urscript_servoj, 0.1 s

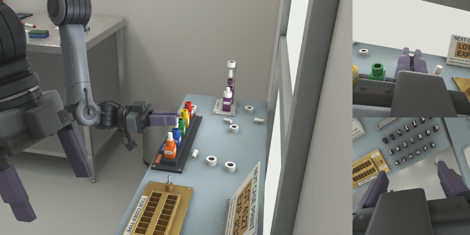R joints -19 -4 4 127 9 -87 -14, 379 -274 271, 34 0 -94, 0 -100 0, 94. L joints -16 -6 -17 36 73 60 56, 261 256 106, 96 27 10, 27 -96 0, 11. Torso joints 758. Base. Camera 713 -544 586, -43 78 -46, 87 49 1
servoj([-0.3368, -0.0644, 0.0741, 2.2129, 0.1508, -1.5226, -0.2482]) # right
rq_move(0) # right
servoj([-0.2835, -0.1085, -0.2924, 0.6257, 1.2787, 1.0486, 0.9770]) # left
rq_move(226) # left
set_torso([0.758])
set_base([0.000, 0.000, 0.0000])

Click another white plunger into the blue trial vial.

servoj([-0.2638, -0.1314, -0.2218, 0.5870, 1.2416, 1.1156, 0.9628]) # left
rq_move(255) # left
set_base([0.000, 0.000, 0.0001])
